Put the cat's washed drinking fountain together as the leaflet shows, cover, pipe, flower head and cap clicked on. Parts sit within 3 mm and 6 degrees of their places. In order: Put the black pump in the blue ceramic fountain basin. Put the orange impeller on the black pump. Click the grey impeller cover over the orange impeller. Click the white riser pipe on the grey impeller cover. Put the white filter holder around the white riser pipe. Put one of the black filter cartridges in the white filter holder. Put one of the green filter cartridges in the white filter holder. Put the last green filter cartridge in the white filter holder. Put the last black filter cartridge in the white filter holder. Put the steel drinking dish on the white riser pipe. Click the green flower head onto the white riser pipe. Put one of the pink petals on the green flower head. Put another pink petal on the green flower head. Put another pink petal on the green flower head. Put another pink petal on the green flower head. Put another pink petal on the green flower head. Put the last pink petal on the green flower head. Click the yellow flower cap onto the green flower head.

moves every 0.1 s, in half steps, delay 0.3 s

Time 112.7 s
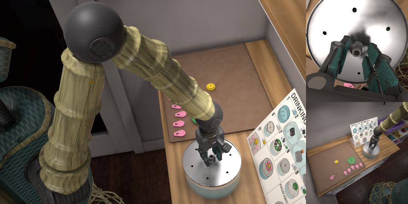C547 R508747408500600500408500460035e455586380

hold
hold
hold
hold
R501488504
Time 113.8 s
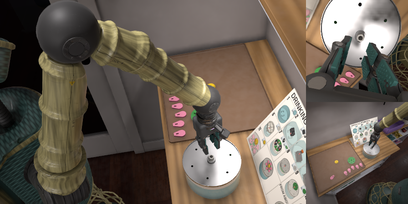C547 R507735414500600500411500455030e445581377

R500500605502460499497
R499500608502460499500
R499500608502458499497e535524535
R501502607501460502500
R501508603503464501500
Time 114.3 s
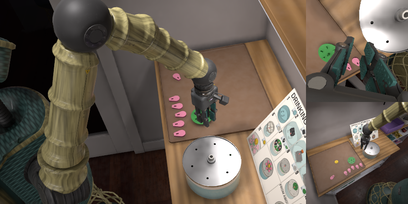C547 R508734442500600499430500428024e448585388

R500526591503472501500
R499546575502480499500
R500568550502490499500
R500580526502496499497
R501586509e539544541
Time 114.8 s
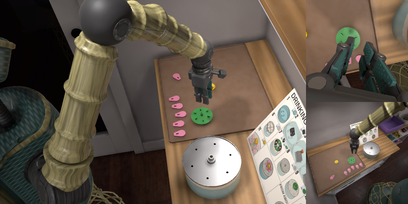C547 R508737469500600500457500410021e457592401

R500580500e538542532
R501564497e528532527
R501540497e515520519
R497518499e507510510
Re499504503
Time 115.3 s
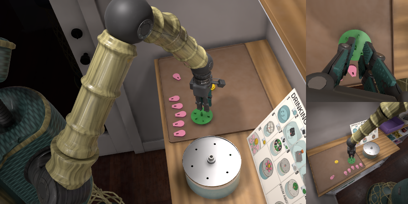C547 R508759475500600500460500408018e466604415

hold
hold
R500510500
R498522501
R498532501
